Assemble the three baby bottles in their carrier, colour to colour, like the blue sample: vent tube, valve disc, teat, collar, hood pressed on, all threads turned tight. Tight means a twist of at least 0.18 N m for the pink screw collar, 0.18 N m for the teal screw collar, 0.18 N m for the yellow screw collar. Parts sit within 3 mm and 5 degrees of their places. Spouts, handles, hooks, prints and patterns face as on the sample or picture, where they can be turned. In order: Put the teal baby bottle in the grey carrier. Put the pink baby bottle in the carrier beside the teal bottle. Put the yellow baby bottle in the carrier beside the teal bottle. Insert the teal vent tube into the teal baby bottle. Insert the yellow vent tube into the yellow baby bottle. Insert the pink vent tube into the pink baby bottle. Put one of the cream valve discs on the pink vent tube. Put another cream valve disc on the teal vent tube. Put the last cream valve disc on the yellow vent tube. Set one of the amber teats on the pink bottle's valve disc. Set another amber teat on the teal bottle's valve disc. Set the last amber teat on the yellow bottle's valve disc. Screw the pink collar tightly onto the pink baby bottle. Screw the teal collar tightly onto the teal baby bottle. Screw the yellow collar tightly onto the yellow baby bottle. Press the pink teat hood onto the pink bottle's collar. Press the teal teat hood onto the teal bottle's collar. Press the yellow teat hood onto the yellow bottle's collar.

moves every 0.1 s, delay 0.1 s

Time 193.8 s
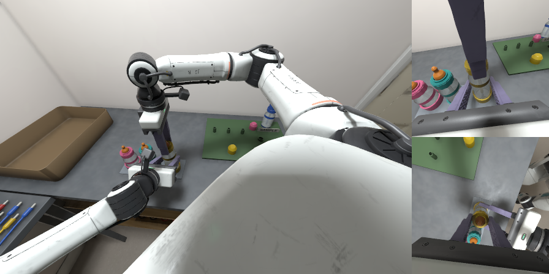C546 R465597331499600501483501402048e539535348 L465615333509557582599499490052e407568225 E453545

R500501500500553501500
R500501500500553501500
R500501501500553501500
R499501501499552501500
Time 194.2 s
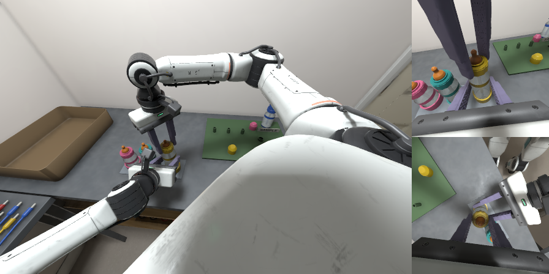C546 R465597331499600502417500444048e538535348 L465615333508557582599500490052e407568225 E453545

R499501501499552501500e501497500 L500501500500500500500
R499501500500553502500
R500501500500553502500
R499501501500553502500
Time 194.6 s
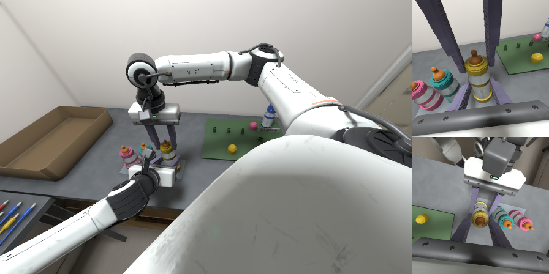C546 R465597331499600502402499519048e538534348 L465615333508557582599500490052e407568225 E453545

R499501501499553501500
R499501501500553501500
R500501501500549502500
R500500501500530501500
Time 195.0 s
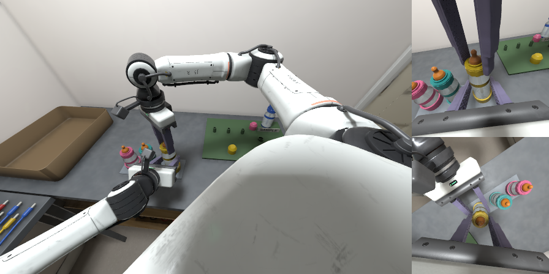C546 R465597331499600501443499582048e539535348 L465615333509557582599500490052e407568225 E453545

R500500501501511501500
R500500501501502500500
hold
hold
